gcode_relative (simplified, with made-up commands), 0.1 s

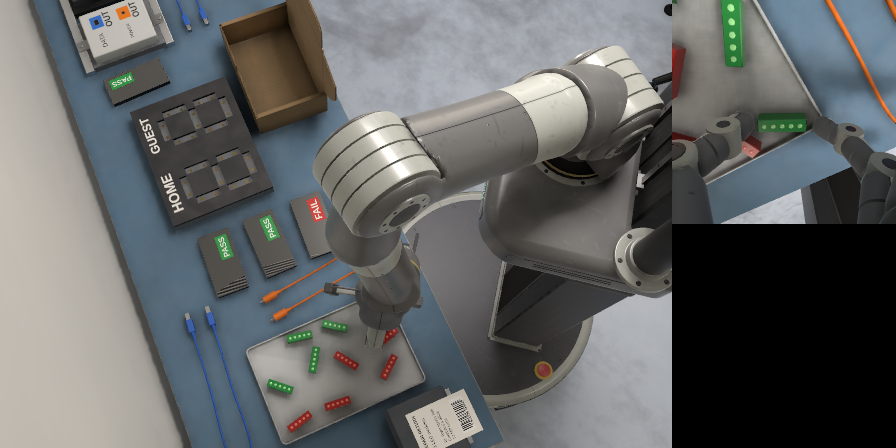R 273 232 35, 2 -3 -100, 6 -100 3, 55, tips 0 -40 176, 30 122 159, 0 38 178, -30 122 159. Camera 285 505 1365, 8 -30 -95, -97 -25 0

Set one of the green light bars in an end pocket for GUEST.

G91 G1 X1.0 Y0.2 Z-0.5 A0.0 B0.0 C0.0 S55.6
